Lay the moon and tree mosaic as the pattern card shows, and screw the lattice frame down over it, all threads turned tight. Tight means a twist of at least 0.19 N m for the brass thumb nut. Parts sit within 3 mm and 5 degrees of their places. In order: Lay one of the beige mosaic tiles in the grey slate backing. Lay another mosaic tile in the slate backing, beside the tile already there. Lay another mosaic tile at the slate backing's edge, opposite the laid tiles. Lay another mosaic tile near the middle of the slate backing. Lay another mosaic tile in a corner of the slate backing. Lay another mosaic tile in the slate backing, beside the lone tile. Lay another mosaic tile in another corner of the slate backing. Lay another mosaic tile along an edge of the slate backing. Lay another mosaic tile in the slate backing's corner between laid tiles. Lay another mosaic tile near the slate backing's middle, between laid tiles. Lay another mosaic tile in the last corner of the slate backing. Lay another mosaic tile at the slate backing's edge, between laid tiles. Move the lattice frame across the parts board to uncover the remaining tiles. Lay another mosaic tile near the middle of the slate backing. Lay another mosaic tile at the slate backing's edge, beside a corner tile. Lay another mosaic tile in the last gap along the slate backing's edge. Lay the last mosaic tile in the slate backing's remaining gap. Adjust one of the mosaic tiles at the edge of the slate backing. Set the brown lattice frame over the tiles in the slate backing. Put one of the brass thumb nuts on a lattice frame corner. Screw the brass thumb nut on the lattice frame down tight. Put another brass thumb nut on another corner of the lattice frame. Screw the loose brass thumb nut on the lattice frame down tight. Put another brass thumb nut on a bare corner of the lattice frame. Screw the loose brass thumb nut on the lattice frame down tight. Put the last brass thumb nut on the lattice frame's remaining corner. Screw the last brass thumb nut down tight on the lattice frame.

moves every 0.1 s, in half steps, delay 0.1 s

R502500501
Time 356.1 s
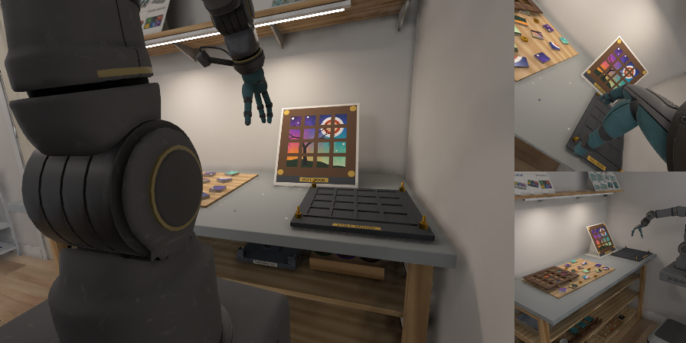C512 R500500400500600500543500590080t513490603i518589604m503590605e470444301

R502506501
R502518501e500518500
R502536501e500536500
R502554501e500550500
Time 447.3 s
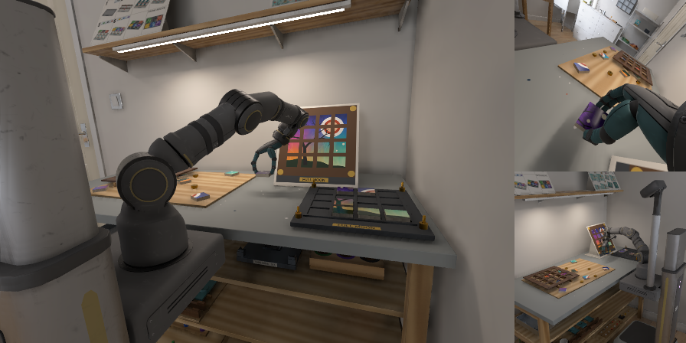C512 R512545465490596474407500537043t512510604i517566605m503566605e501495405

B501433500
B501438500
B500443500
B500449500
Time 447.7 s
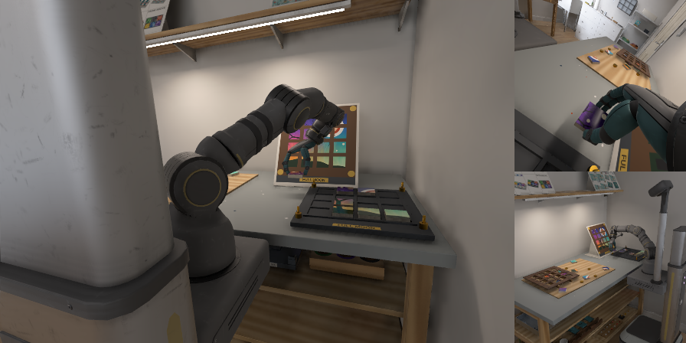C512 R539545454489596474407500537043t512510604i517566605m503566605e525495395

B500457500
B500465500
B500473500
B500482500
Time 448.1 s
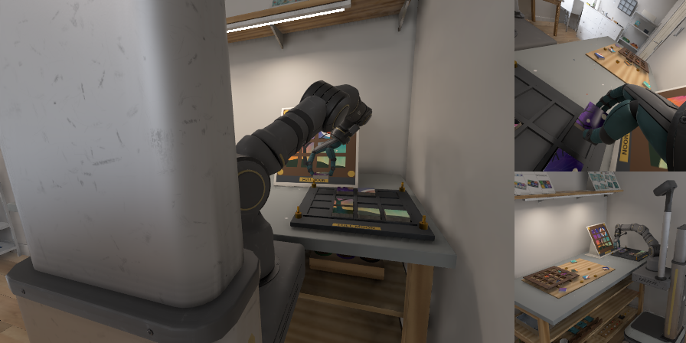C512 R553545449489596474407500537043t512510604i517566605m503566605e540495389

B500491500
hold
hold
hold
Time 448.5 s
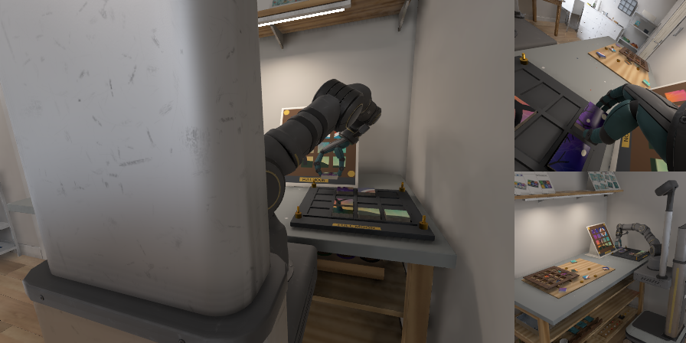C512 R556545447490596474407500537043t512510604i517566605m503566605e542495389

hold
R491516504500498500500
R481534507
R481550507
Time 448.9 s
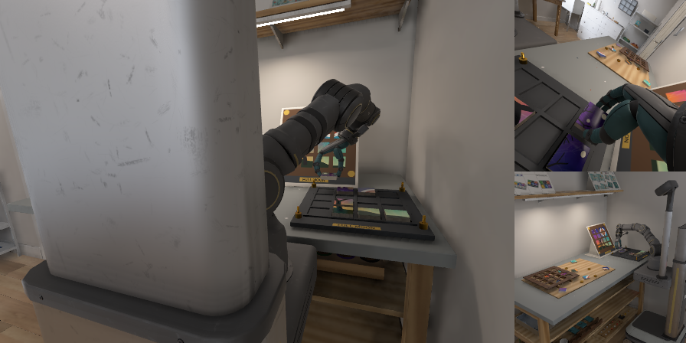C512 R554549448490596474407500536043t512510604i517566605m503566605e542495389

R490550506500498500500
R498542501
R500532500
hold
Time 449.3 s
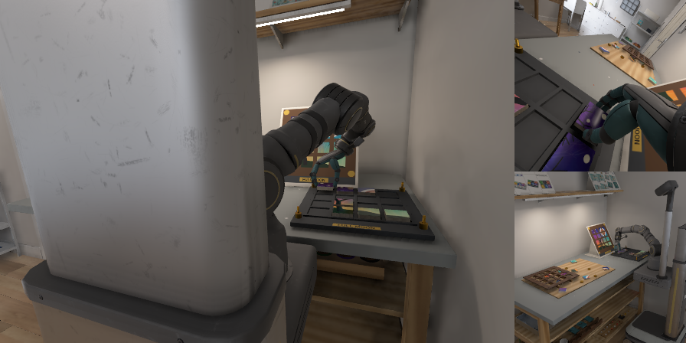C512 R553555449490596474406500535043t512510604i517566605m503566605e542497389

hold
R502502501
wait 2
Rt500510499i500494499m500496499
Rt500503500i500498500m500499500
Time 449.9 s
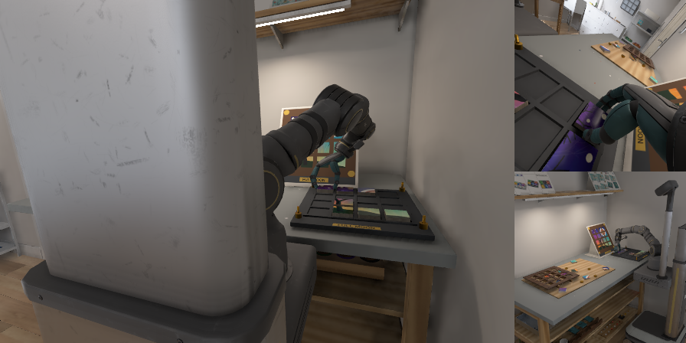C512 R553556449490596474406499535043t512510604i517566605m503567605e543497389

Rt500499500i500501500m500501500
R500500500t500499500i500501500m500501500
Rt500499500i500502500m500502500
Rt500498500i500502500m500503500
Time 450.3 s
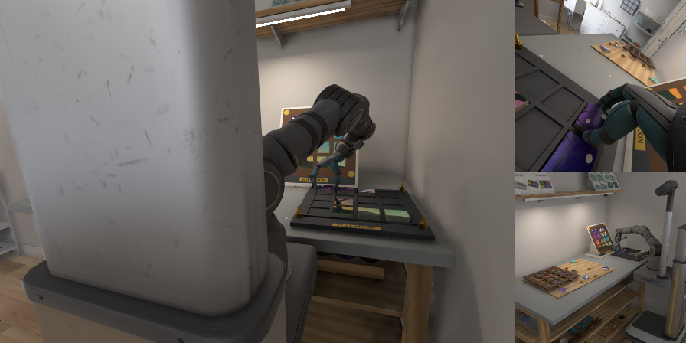C512 R553556449490596474406500535047t512508604i518568605m504567605e543497389

hold
Rm500503501
hold
R500498500
R500492500t500498500
R500472500m499502500
